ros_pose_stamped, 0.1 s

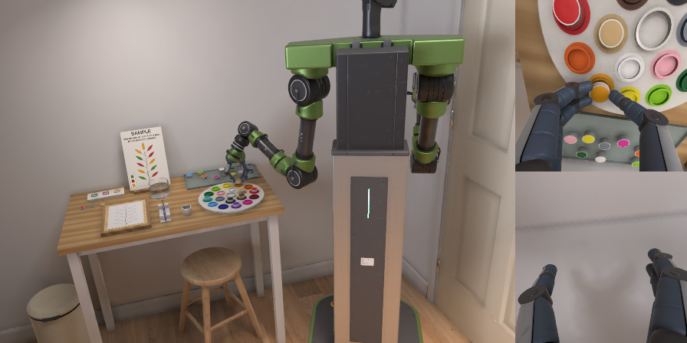R 618 -221 1156, 99 0 -13, 13 0 99, 126, tips 0 -75 146, 12 74 147, -12 74 147. L 265 585 848, 0 0 -100, -52 86 0, 22, tips 0 19 144, 12 -20 146, -12 -19 146. Base. Camera -1658 30 1746, 89 21 -40, 20 -98 -7
right_pose: {position: {x: 0.6182, y: -0.2214, z: 1.1560}, orientation: {x: 0.532, y: 0.529, z: 0.467, w: 0.468}}
right_gripper: {position: 0.1261}
right_thumb: {thumb_x: 0.0000, thumb_y: -0.0750, thumb_z: 0.1455}
right_index: {index_x: 0.0115, index_y: 0.0737, index_z: 0.1467}
right_middle: {middle_x: -0.0115, middle_y: 0.0737, middle_z: 0.1467}
left_pose: {position: {x: 0.2647, y: 0.5854, z: 0.8483}, orientation: {x: 0.268, y: -0.964, z: -0.001, w: 0.001}}
left_gripper: {position: 0.0216}
left_thumb: {thumb_x: 0.0000, thumb_y: 0.0193, thumb_z: 0.1444}
left_index: {index_x: 0.0115, index_y: -0.0195, index_z: 0.1459}
left_middle: {middle_x: -0.0115, middle_y: -0.0193, middle_z: 0.1462}
base: {forward: 0.0000, left: 0.0000, turn_left: 0.000}

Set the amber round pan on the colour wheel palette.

right_pose: {position: {x: 0.6181, y: -0.2214, z: 1.1559}, orientation: {x: 0.532, y: 0.529, z: 0.468, w: 0.468}}
right_thumb: {thumb_x: 0.0000, thumb_y: -0.0748, thumb_z: 0.1456}
right_index: {index_x: 0.0115, index_y: 0.0736, index_z: 0.1468}
right_middle: {middle_x: -0.0115, middle_y: 0.0736, middle_z: 0.1468}
left_pose: {position: {x: 0.2651, y: 0.5869, z: 0.8382}, orientation: {x: 0.268, y: -0.963, z: -0.001, w: 0.002}}
left_gripper: {position: 0.0201}
left_thumb: {thumb_x: 0.0000, thumb_y: 0.0193, thumb_z: 0.1445}
left_index: {index_x: 0.0115, index_y: -0.0196, index_z: 0.1459}
base: {forward: 0.0002, left: -0.0001, turn_left: 0.000}
